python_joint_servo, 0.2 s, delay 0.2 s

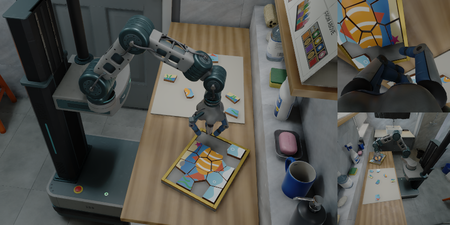R joints 64 -60 29 93 0 58 -102, 551 -182 71, 0 0 -100, -13 99 0, 0, tips 0 22 127, 32 0 158, 0 -18 94, -33 0 158. Torso joints 514. Base. Camera 536 -1071 1047, -11 70 -71, 99 17 2
arm.servo_j([1.122, -1.041, 0.511, 1.627, -0.006, 1.004, -1.780])
arm.gripper.move(0.000)
arm.move_thumb(0.000, 0.022, 0.127)
arm.move_index(0.032, 0.000, 0.158)
arm.move_middle(0.000, -0.018, 0.094)
arm.move_ring(-0.033, 0.000, 0.158)
torso.move(0.514)
base.move(0.000, 0.000, 0.000)

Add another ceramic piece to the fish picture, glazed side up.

arm.servo_j([0.917, -1.043, 0.617, 1.461, -0.006, 1.060, -2.178])
arm.move_thumb(0.000, 0.028, 0.121)
arm.move_index(0.033, 0.000, 0.158)
arm.move_middle(0.000, -0.023, 0.093)
arm.move_ring(-0.034, 0.000, 0.158)
